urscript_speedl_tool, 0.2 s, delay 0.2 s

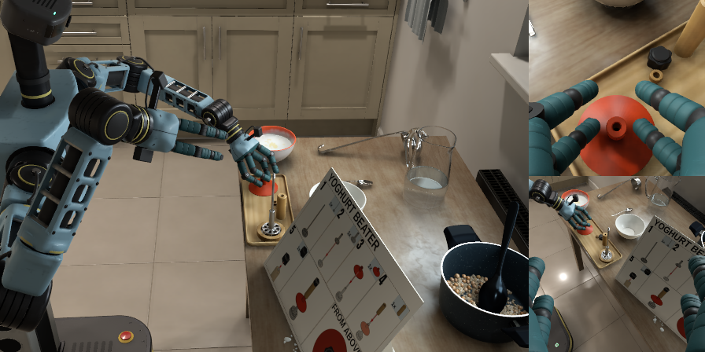R -116 563 907, 46 57 68, 86 -11 -49, 112, tips 19 -66 131, 19 66 131, -19 66 131, -19 -66 131. L 40 980 1391, 64 66 -39, -51 0 -86, 29, tips 19 22 131, 19 -23 131, -19 -23 131, -19 22 131. Base. Camera 1778, 2 58 82, 100 -3 0

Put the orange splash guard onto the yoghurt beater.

speedl(in_tool([0.000, 0.000, 0.000, 0.00, 0.00, 0.00]), a=5) # right
rq_move(0) # right
set_thumb([0.000, 0.000, 0.000]) # right
set_index([0.000, 0.000, 0.000]) # right
set_middle([0.000, 0.000, 0.000]) # right
set_ring([0.000, 0.000, 0.000]) # right
speedl(in_tool([0.000, 0.000, 0.000, 0.00, 0.00, 0.00]), a=5) # left
rq_move(220) # left
set_thumb([0.000, -0.011, 0.010]) # left
set_index([0.000, 0.000, 0.010]) # left
set_middle([0.000, 0.000, 0.010]) # left
set_ring([0.000, 0.000, 0.010]) # left
set_base([0.000, 0.000, 0.00])
